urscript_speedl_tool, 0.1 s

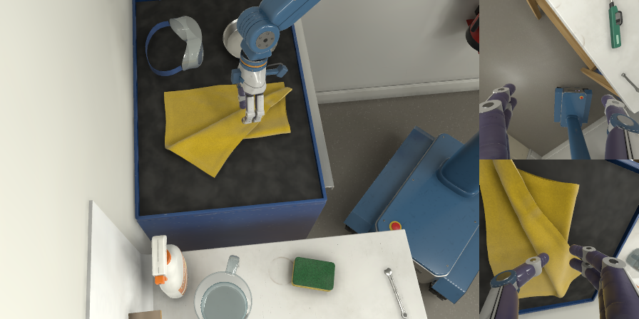R 21 982 560, -8 96 -26, 31 -22 -92, 30, tips 0 -24 146, 12 23 146, -12 23 147. L 588 916 -57, 0 100 -1, -78 0 63, 126, tips 0 75 145, 12 -74 147, -12 -74 147. Camera 1125, 0 92 40, 100 0 0

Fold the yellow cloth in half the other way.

speedl(in_tool([-0.191, 0.097, 0.064, 0.11, -0.52, -0.54]), a=5) # right
rq_move(193) # right
set_thumb([0.000, 0.000, 0.000]) # right
set_index([0.000, 0.000, 0.000]) # right
set_middle([0.000, 0.000, 0.000]) # right
speedl(in_tool([0.000, 0.000, 0.000, 0.00, 0.00, 0.00]), a=5) # left
rq_move(0) # left
set_thumb([0.000, 0.000, 0.000]) # left
set_index([0.000, 0.000, 0.000]) # left
set_middle([0.000, 0.000, 0.000]) # left
